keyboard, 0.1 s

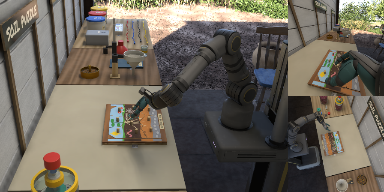R -16 622 1064, -66 75 5, 10 3 99, 31, tips 13 9 104, 13 70 106, 6 36 62. Base. Camera 1630, 1 46 89, 100 -3 0

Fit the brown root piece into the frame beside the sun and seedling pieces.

esc
